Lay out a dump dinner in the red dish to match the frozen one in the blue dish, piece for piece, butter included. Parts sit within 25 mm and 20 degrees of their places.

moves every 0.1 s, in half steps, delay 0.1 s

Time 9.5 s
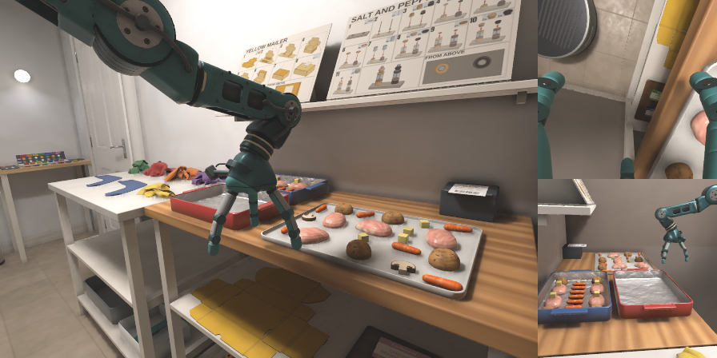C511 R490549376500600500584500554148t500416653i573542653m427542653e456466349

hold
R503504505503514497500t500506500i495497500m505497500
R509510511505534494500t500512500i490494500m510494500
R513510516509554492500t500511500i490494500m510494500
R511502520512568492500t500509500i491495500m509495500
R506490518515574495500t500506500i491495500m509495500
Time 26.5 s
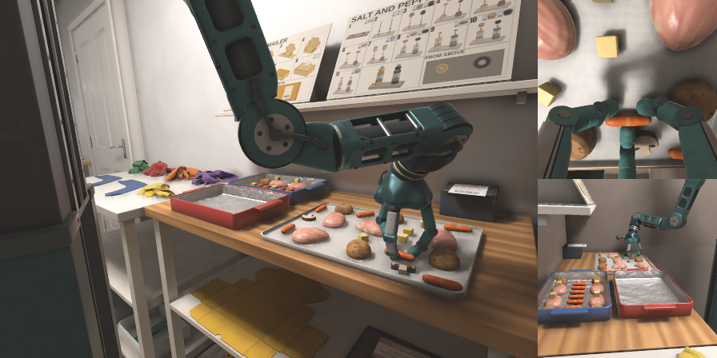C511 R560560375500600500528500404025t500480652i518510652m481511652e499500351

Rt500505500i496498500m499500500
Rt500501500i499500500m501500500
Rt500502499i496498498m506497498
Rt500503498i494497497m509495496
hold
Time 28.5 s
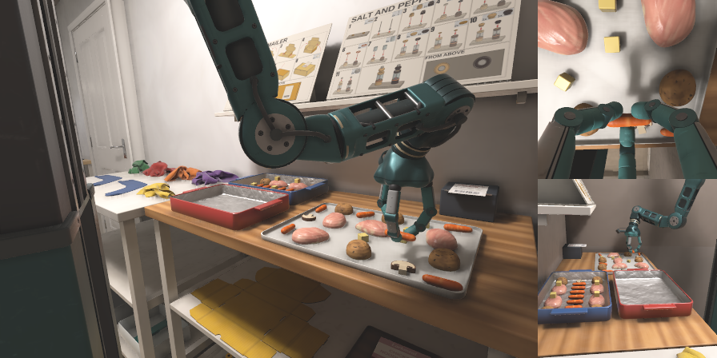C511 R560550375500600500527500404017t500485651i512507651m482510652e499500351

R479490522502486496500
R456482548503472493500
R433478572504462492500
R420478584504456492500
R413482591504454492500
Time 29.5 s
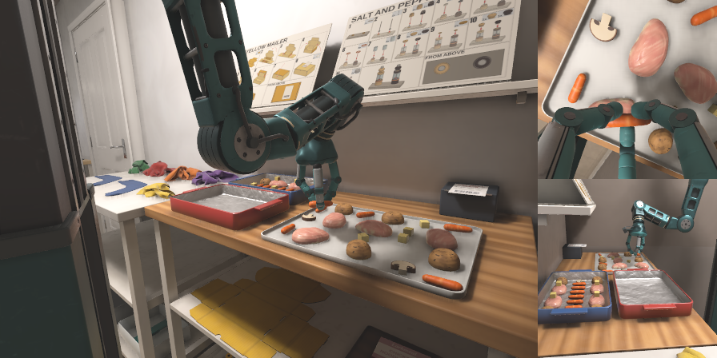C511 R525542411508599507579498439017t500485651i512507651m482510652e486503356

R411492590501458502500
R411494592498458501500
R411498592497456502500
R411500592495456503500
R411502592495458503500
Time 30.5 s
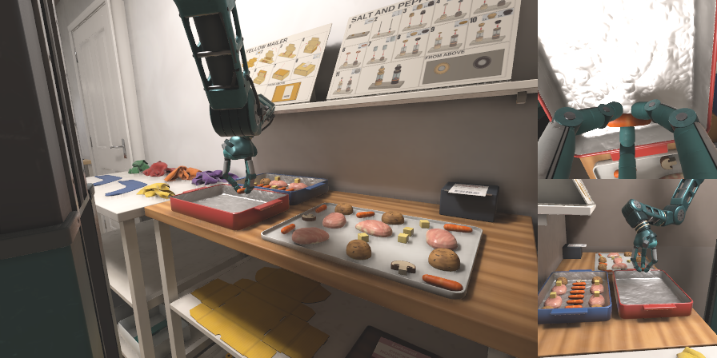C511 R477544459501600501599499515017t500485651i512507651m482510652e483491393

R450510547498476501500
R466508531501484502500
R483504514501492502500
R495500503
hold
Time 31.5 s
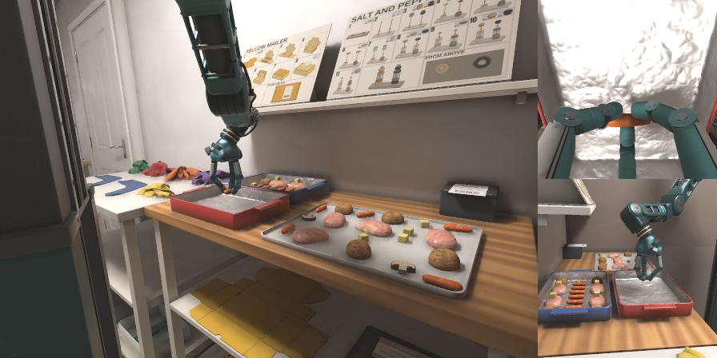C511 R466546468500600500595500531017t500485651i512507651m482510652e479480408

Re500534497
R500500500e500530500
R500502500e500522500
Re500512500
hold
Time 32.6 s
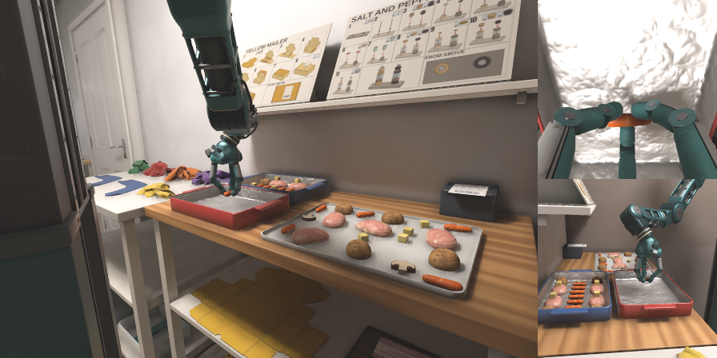C511 R466549468500600500595500531017t500485651i512507651m482510652e479488408

R500538500
R500528500
R500522500
R500514500
R500510500
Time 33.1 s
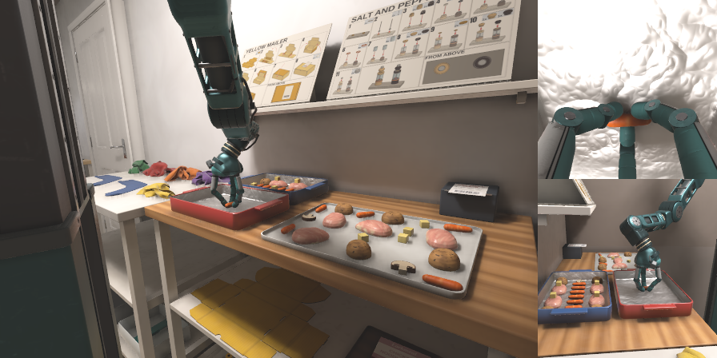C511 R466558468500600500595500531017t500485651i512507651m482510652e479486410

Rt500500499i499499499m505497498
R500502500t500495501i505503501m500500499
Rt500491501i508505501m497502500
Rt500491501i509505501
hold
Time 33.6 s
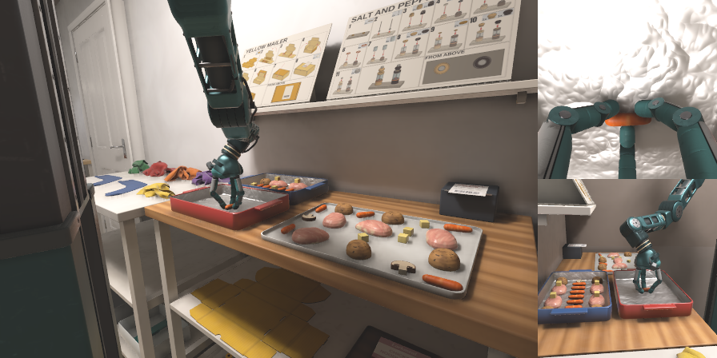C511 R466559468500600500595500531026t500478652i518510652m480511652e479486410

Rt500498500
Ri500500501
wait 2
R500470497
R500440497
R504438495500504500500
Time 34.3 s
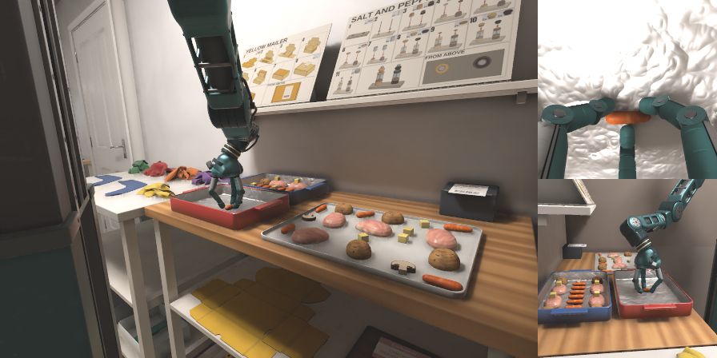C511 R466556468500600500595500531033t500475652i521512653m479512652e479487409

R512450486500512500500t500497500i503502499m497502500
R537466462498532501500t500492500i508504499m492504500
R560478436497552500500t500488500i511507500m489506500
R579484415497562500500
R587484402497566500500
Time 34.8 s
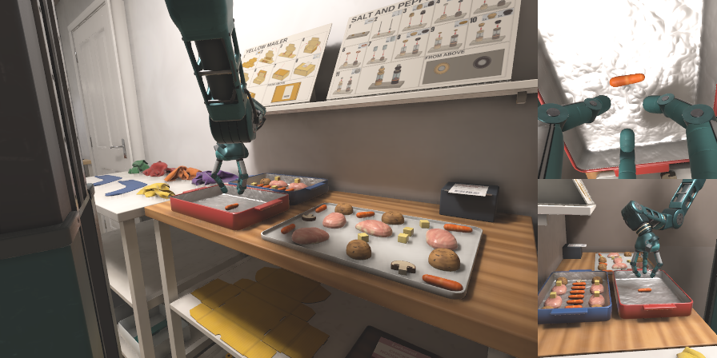C511 R473544461500600500600500509047t500467652i527516652m473516652e482496398

R589488398499566498500
R589494400499564498500
R589498400499562498500
R590502399499562498500
R589504398500562497500
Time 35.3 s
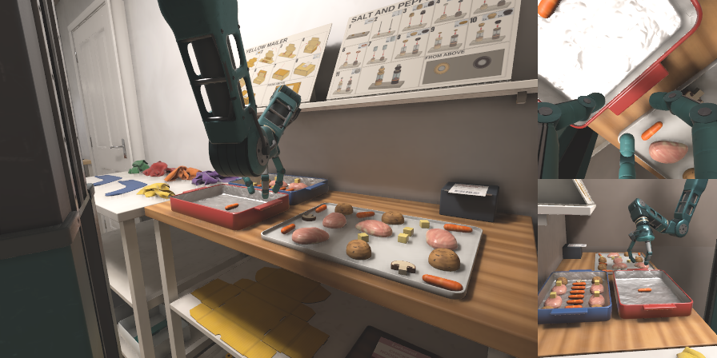C511 R497541434500600499588500452058t500462652i532519653m468519652e486509371

R589508398499562496500
R589510398499564496500
R587512397499566496500
R587516397498566497500
R585520398498566497500
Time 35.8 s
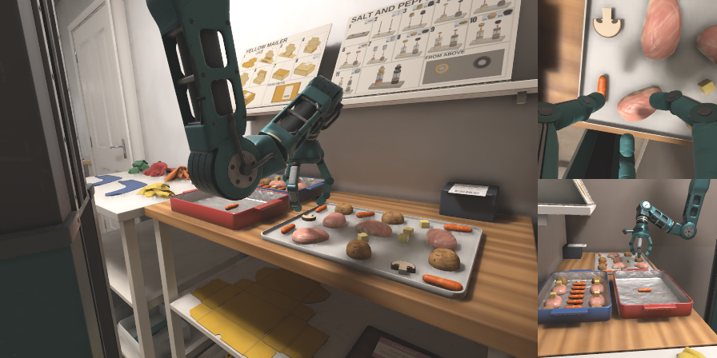C511 R523543404501600500540500408058t500462652i532519653m468519652e480512351

R578522406499562498500
R569524417500558500500
R553524436500546500500
R534522454500532500500
R517514476500518500500
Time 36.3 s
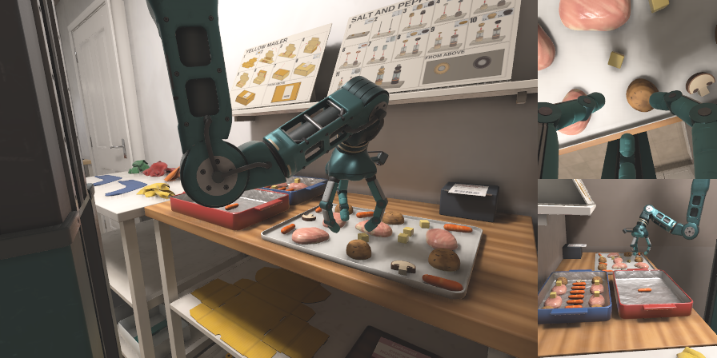C511 R540549382500600500491500400058t500462652i532519653m468519652e478513349

hold
hold
hold
R503526500500504500500
R503550498498508501500
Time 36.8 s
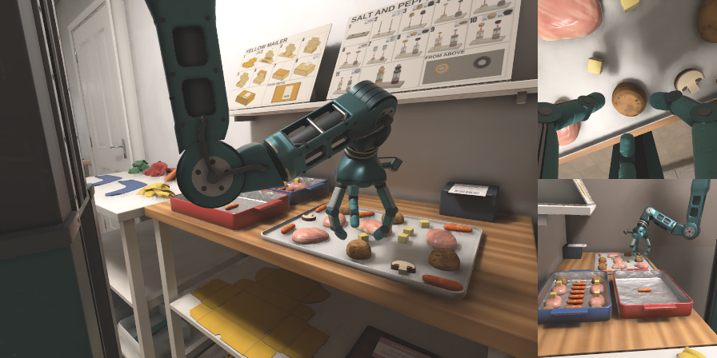C511 R541550380500600500486500401058t500462652i532519653m468519652e478513349

R502552499
R500538500
R500520500
hold
Rt500504500i496498500m504498500
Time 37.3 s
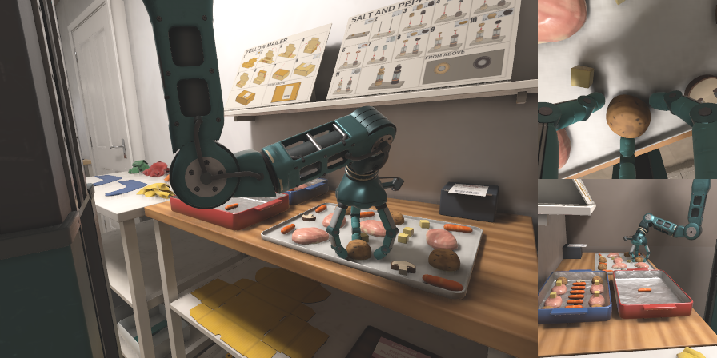C511 R542560380500600500482500402058t500462652i532518652m468519652e475513348

hold
Rt500504500
Rt500504500i496498500m504498500
Rt500504500i496498500m504498500
Rt500504500m504498500
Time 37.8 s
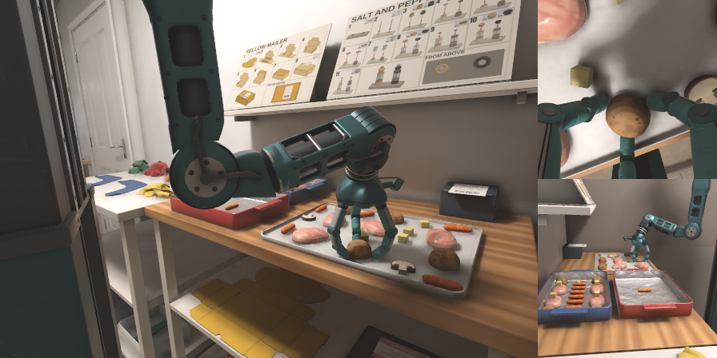C511 R542560380500600500482500402050t500467652i529517652m470517652e475513348

Rt500499500i500500501m501500500
Rt500503499i496498499m504497499
Rt500506498i492495497m509495497
Rt500507498
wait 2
R497502500
R497498500
R500486500
R500472500
R500462500
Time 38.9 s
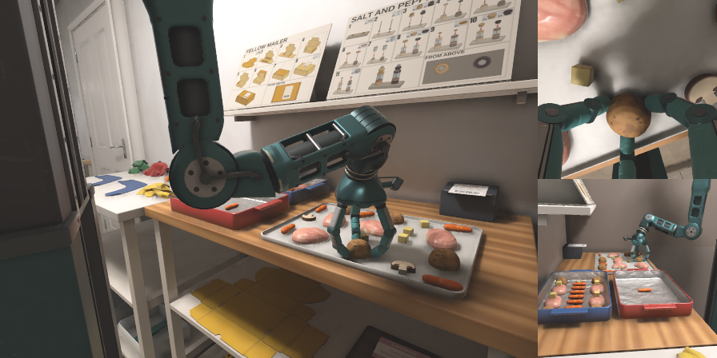C511 R542558380500600500482500402046t500469652i527516652m472516652e476513348

R500458500
R500466500
hold
R500496500
hold
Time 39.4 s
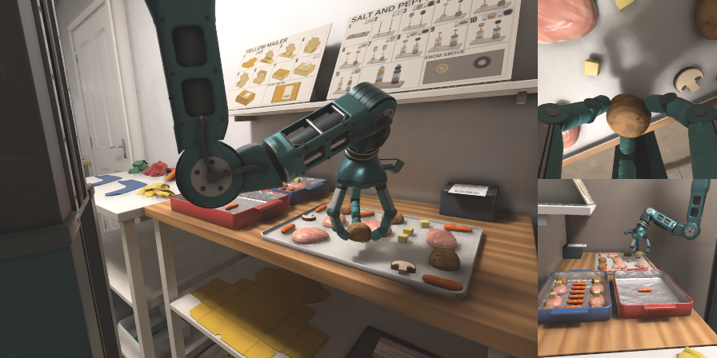C511 R541551380500600500482500402046t500469652i527516652m472516652e477513348

hold
R482492520500488500500
R458486542498472501500
R432482563497460502500
R418478578497456502500
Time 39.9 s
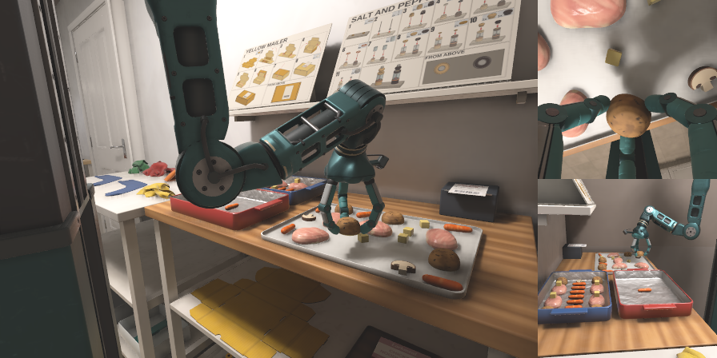C511 R533548388499600498500498400046t500469652i527516652m472516652e476513348

R411478582497454502500
R410480583500454503500
R410482583501454504500
R407482583501454504500
R407484583501456504500
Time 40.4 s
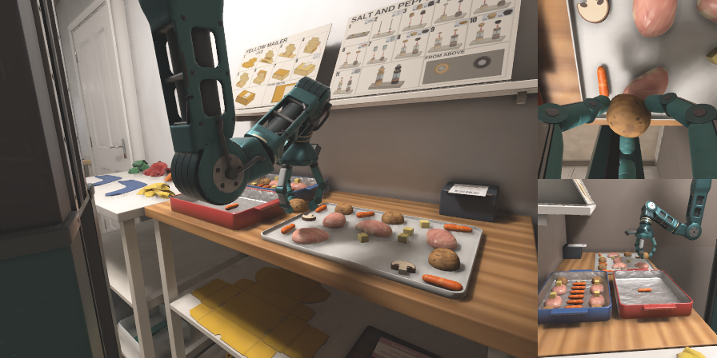C511 R511543408499600496538496408046t500469652i527516652m472516652e477513350

R407486583501456502500
R407490583501456502500
R408496582500456503500
R414506576501458504500
R424518566501462504500
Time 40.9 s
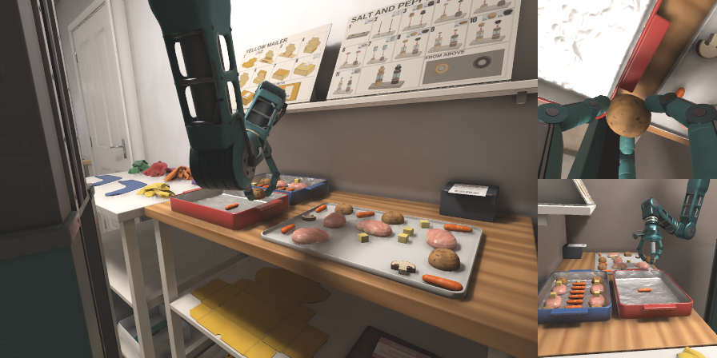C511 R486541430500600495572496431046t500469652i527516652m472516652e480511363

R447534547501470504500
R468546528501478504500
R486552512
R498552504
R502542499500500500500
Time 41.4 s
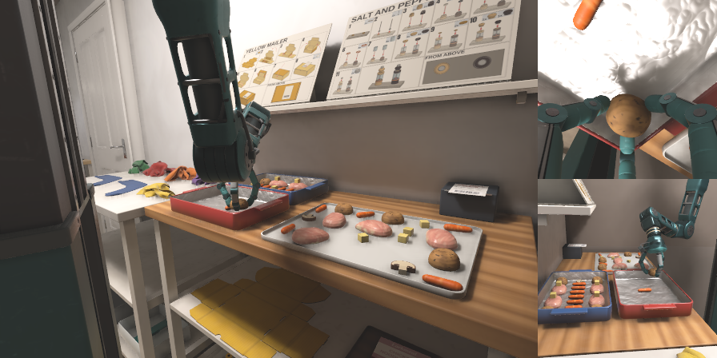C511 R476553439499600494585498447046t500469652i527516652m472516652e479510370

R502530499
R500520500
R500514500t500504499i494496499m506497499
Rt500501500i498499500m502499500
R500502500t500499500i501500500m499500500
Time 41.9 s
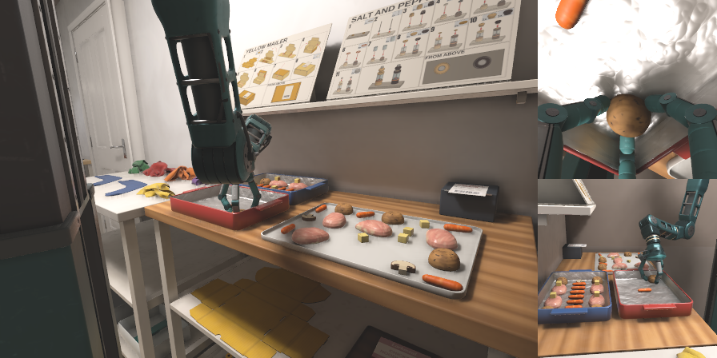C511 R476558439499600494585498447046t500469652i527516652m472516652e479510369

R500500500t500499500
Rt500498500i502501500m498501500
hold
Rt500498500m499500500
hold
Rt500499500
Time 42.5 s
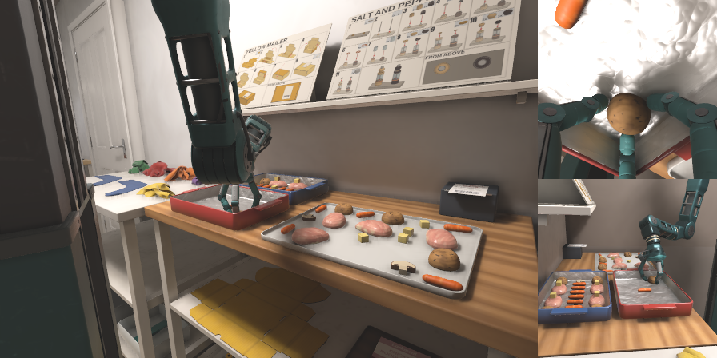C511 R476558439499600494585498447052t500466652i529517652m470517652e479510369

Rt500499500i501501500
Rm499500500
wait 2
R500472500
R500444500
R503432498503502498500
R509438491505508497500t500497500i503502500m497501500
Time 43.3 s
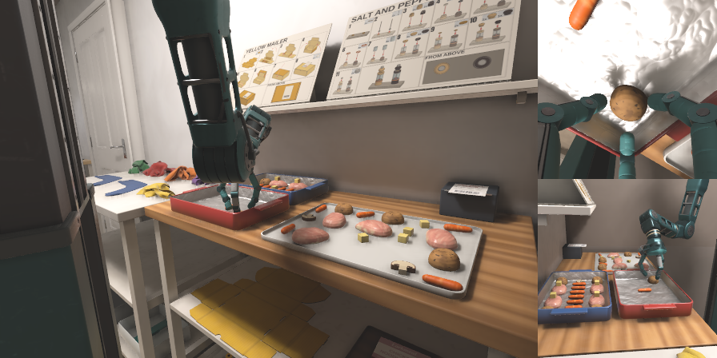C511 R476551439499600495585498447054t500465652i530518652m469518652e479510370

R526452474508522494500t500491500i507504500m493504500
R546466458509536491500i507504500m493504500
R565482439507548493500i505503500
R580496426505558497500t500498500
R587506422503562500500
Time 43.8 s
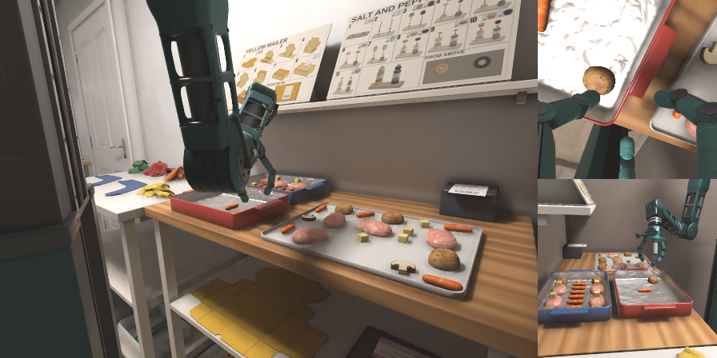C511 R488541428504600501564498423070t500456652i537522652m463522652e478512360

R587512422500564500500
R585520423498564501500
R583524424498562501500
R574524431498556501500
R561524445500548500500
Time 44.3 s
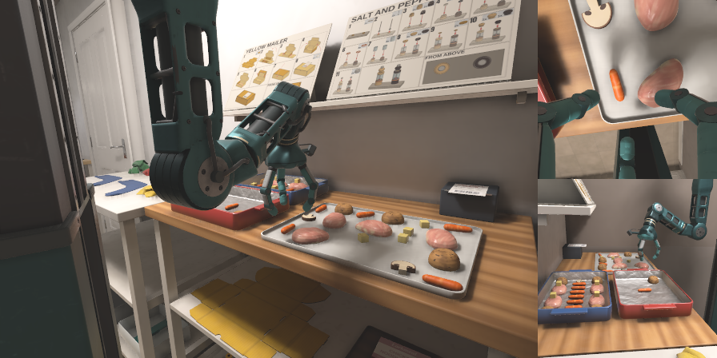C511 R511545407502600500511500401071t500456652i538522652m462522652e472513345

R546524460500536503500
R532520472500526503500
R518512487500514500500
hold
hold
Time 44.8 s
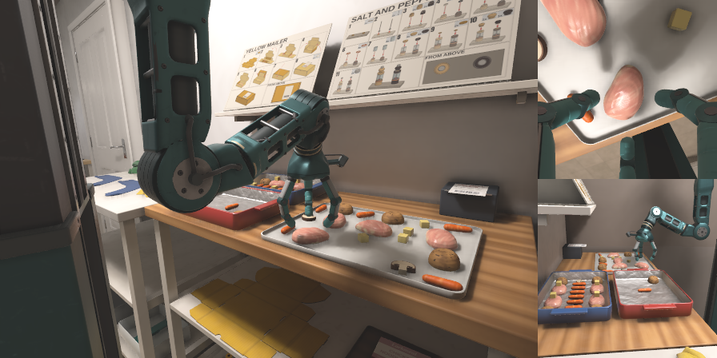C511 R520550399500600500485500401071t500456652i538522652m462522652e468512343

hold
R497528500500498500500
R494554499
R494554499500498500500
R497540500
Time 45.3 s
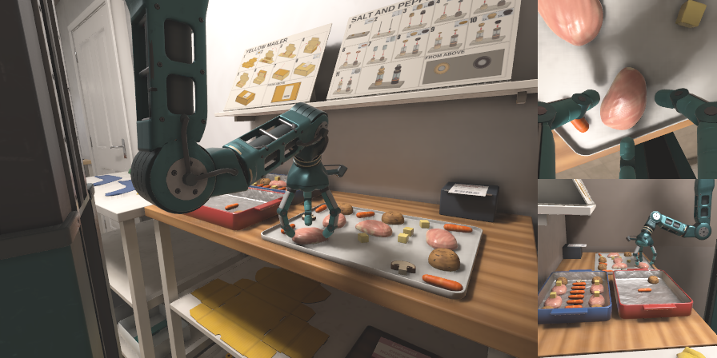C511 R519557399500600500486500401071t500456652i538522652m462522652e467512341

R500522500
hold
Rt500505500i496498500m504498500
hold
Rt500505500
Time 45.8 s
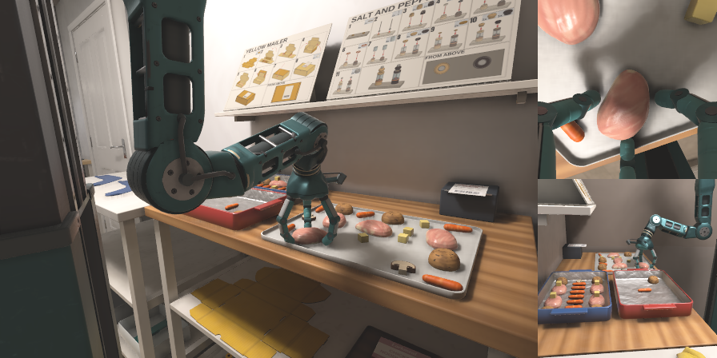C511 R519560399500600500486500401069t500458652i538522652m462522652e466512341

Rt500505500i496498500
Rt500505500m504498500
Rt500505500i496498501
Rt500505500
Rt500500499i496498501m499500501
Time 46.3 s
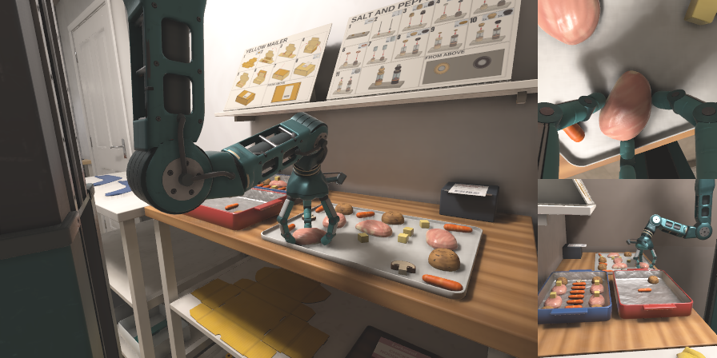C511 R519560399501600500486500401061t500464653i534520652m464521652e466512341

Rt500499500i496498500
Ri496497500
hold
hold
Rt500503499i497498499m503498500
Rt500505499i494496499m506497499
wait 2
Ri494497499
R498506501
R498504501
R498500501
R498496501
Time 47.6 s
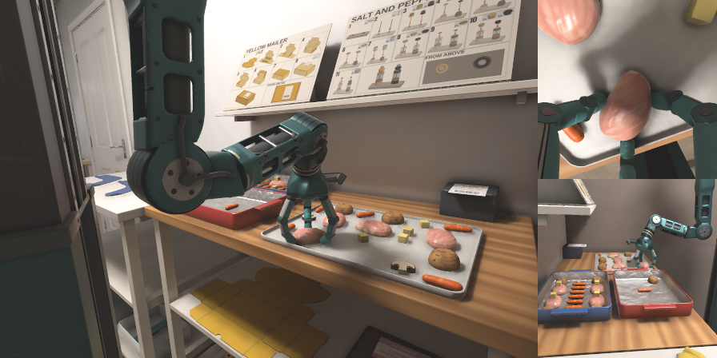C511 R519560399500600500486500401060t500464652i533519652m465520652e466512341

R500492500
R500484500
R500478500
R500472500
R500470500
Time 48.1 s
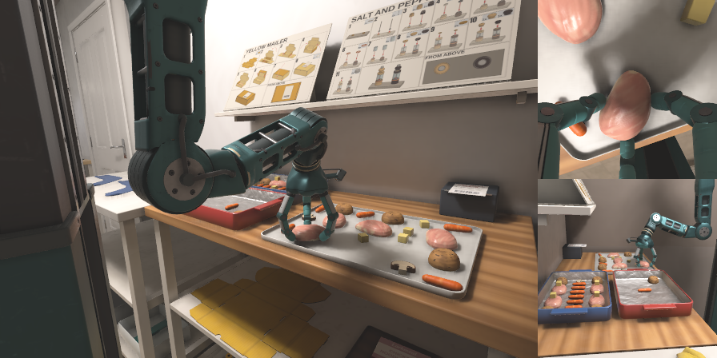C511 R519556399500600500487500401059t500464652i532519652m465520652e466512341

R501472502
R501480502
R500488500
hold
hold
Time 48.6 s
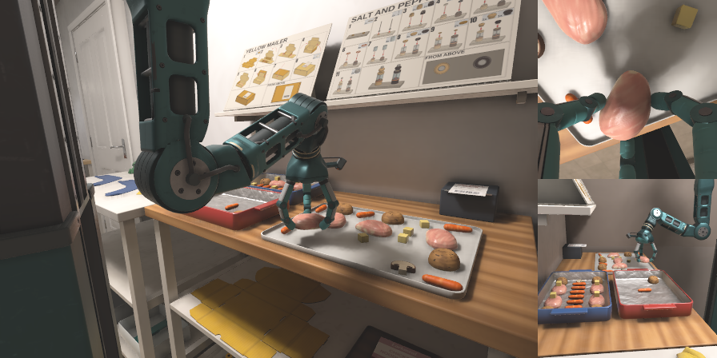C511 R519551399500600500487500401059t500464652i532519652m465520652e467512342

hold
R494494509500478493500
R486486522500456486500
R478478535499438481500
R472476544498428477500
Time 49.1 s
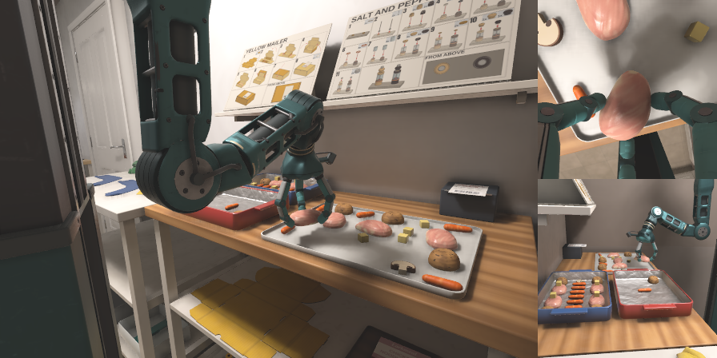C511 R517549402507600500508500400059t500464652i532519652m465520652e468512342

R469476549500424476500
R465476554502422474500
R464476557502422474500
R463478558502422474500
R462482561502422474500
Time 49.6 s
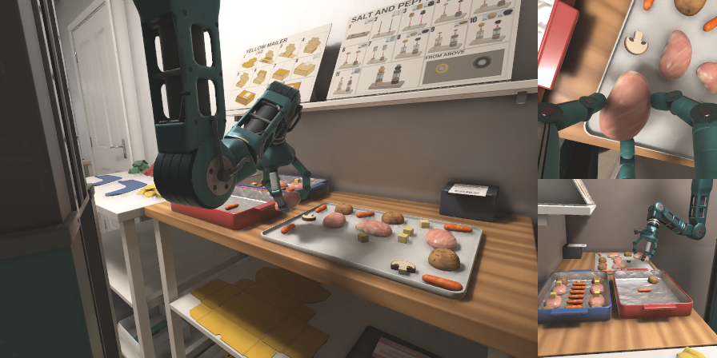C511 R509542417527595513571489431059t500464652i532519652m465520652e473513345

R461484562503422473500
R461488562505424472500
R459490560504424470500
R460496558502424469500
R462500557502424469500
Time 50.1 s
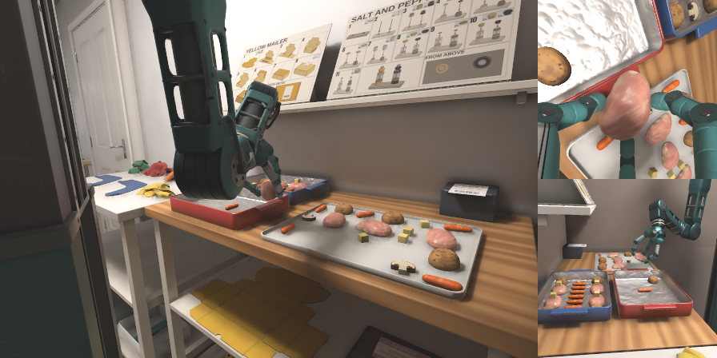C511 R498539434534586539594466494059t500464652i532519652m465520652e477512354

R463506555501424467500
R464510553501424467500
R465512547502426464500
R467512543502426464500
R468512538500424466500
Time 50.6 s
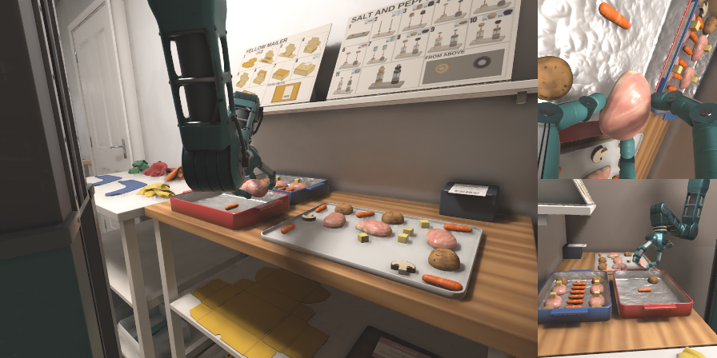C511 R488541449524575561561439551059t500464652i532519652m465520652e477511362

R470510534499424464500
R471508528496426463500
R472506522495426465500
R473504517493424466500
R474504511490424465500
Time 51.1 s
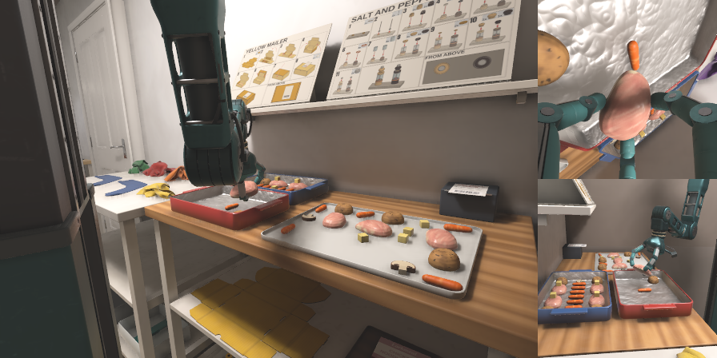C511 R479543458499574568485433573059t500464652i532519652m465520652e475510369

R474502508489426466500
R473502504487426468500
R476500500487426468500
R475500496485424469500
R475498493484424470500
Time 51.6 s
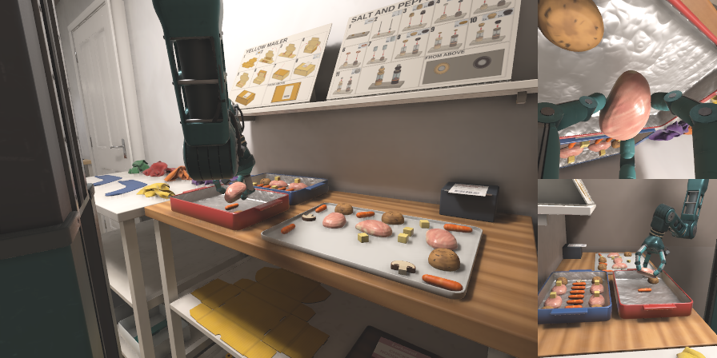C511 R471544458481584550423455546059t500464652i532519652m465520652e473508374

R475498493484424470500
R476500490484424470500
R478500489484426470500
R478502486482426468500
R478502486481426469500
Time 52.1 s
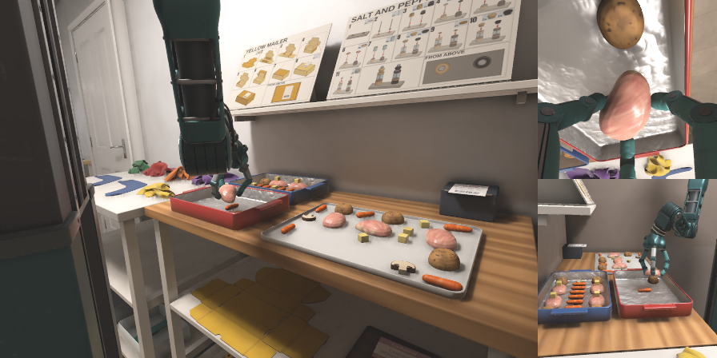C511 R466545455480595524402481493059t500464652i532519652m465520652e470507378

R481504487482428471500
R484506487483434473500
R486510490487446478500
R490516493491462484500
R497534495496480491500
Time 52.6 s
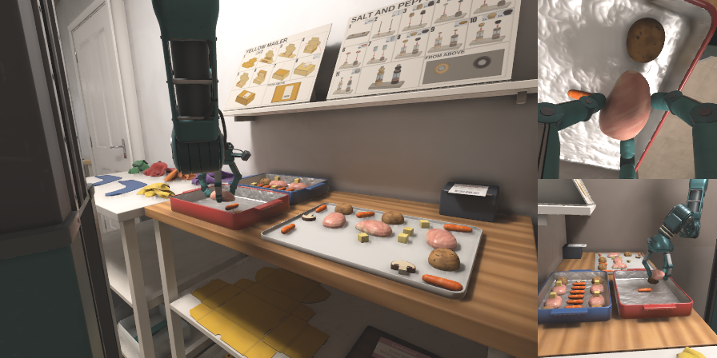C511 R461547451498600501422499438059t500464652i532519652m465520652e466507378

R500550497
R500548500
R500534500
R500522500
R500516500i497498499m504498499
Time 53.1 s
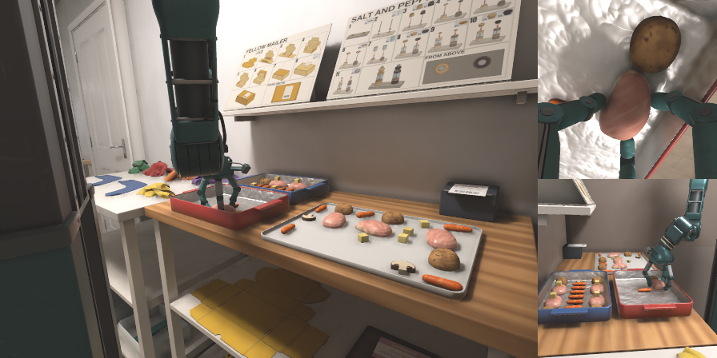C511 R461557451500600500424500435059t500464652i532519652m465520652e466507377

Rt500501500i499499500m501499500
Rt500499500i501500500m499500500
R500500500t500499500i501501500m499501500
Rt500498500i502501500m498501500
Rt500497500i502501500m498501500
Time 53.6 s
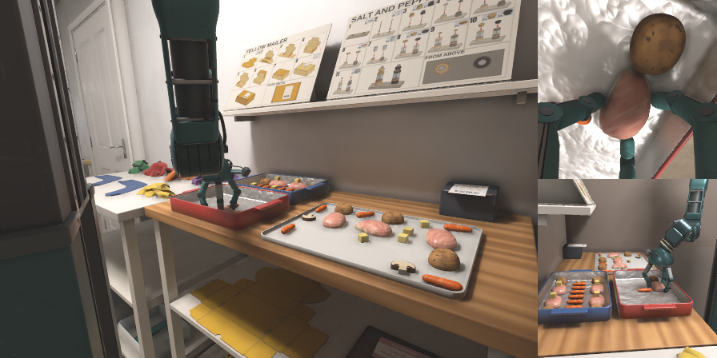C511 R461559451500600500424500436062t500462653i534519652m464521652e466507376

Rt500497500i503502500m497502500
Rt500496500m499501500
Rm501500500
hold
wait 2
R500468500
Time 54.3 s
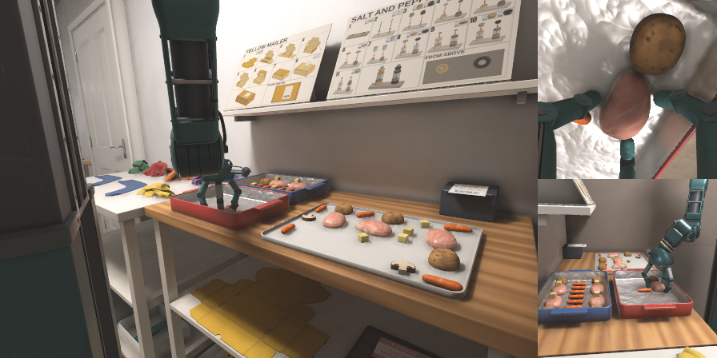C511 R461559451500600500424500436068t500458653i537521652m463521652e466507376

R502440499
R505438497500502500500
R514450492497506500500t500503500i498499500m502499500
R543464482497518500500t500509500i493496500m507496500
R577474470499532498500t500512500i490494500m510494500
